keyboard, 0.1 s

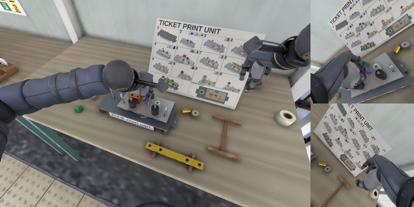R 279 325 351, 0 100 0, 9 0 100, 24, tips 15 20 124, 15 74 126, 7 44 74, -10 40 66, -21 39 60. L -35 418 382, 3 100 6, -32 7 -95, 13, tips 15 -32 124, 24 -59 125, 6 -60 125, -10 -42 56, -22 -42 51. Base. Head 0 50. Camera 1378, -1 77 64, 100 1 0

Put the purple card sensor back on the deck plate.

L> f2 s1 x12
